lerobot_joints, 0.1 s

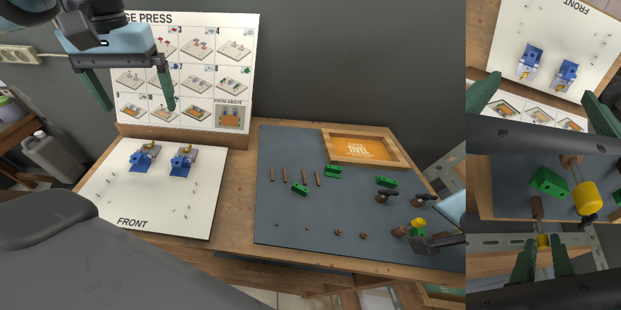R joints 131 58 -107 134 -130 103 -61, 482 -335 85, 50 -50 -71, 70 71 0, 21. L joints 153 63 -93 116 -64 107 -99, 399 308 242, -1 0 -100, -42 91 0, 110. Torso joints 371. Base. Head 23 48. Camera 199 31 421, 62 26 -74, 39 -92 0
{"right_j1.pos": 130.8, "right_j2.pos": 57.5, "right_j3.pos": -106.8, "right_j4.pos": 133.7, "right_j5.pos": -129.8, "right_j6.pos": 103.4, "right_j7.pos": -61.4, "right_grip.pos": 19, "left_j1.pos": 153.3, "left_j2.pos": 63.2, "left_j3.pos": -93.4, "left_j4.pos": 116.5, "left_j5.pos": -63.5, "left_j6.pos": 106.9, "left_j7.pos": -98.6, "left_grip.pos": 100, "t1.pos": 371.4, "forward.pos": 0.0, "left.pos": 0.0, "turn_left.pos": 0.0, "pan.pos": 22.9, "tilt.pos": 48.0}

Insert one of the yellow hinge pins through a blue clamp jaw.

{"right_j1.pos": 130.8, "right_j2.pos": 57.5, "right_j3.pos": -106.8, "right_j4.pos": 133.7, "right_j5.pos": -129.7, "right_j6.pos": 103.4, "right_j7.pos": -61.4, "right_grip.pos": 0, "left_j1.pos": 153.3, "left_j2.pos": 63.2, "left_j3.pos": -93.4, "left_j4.pos": 116.5, "left_j5.pos": -63.5, "left_j6.pos": 106.9, "left_j7.pos": -98.6, "left_grip.pos": 100, "t1.pos": 371.4, "forward.pos": -0.1, "left.pos": 0.2, "turn_left.pos": 0.0, "pan.pos": 22.9, "tilt.pos": 48.0}
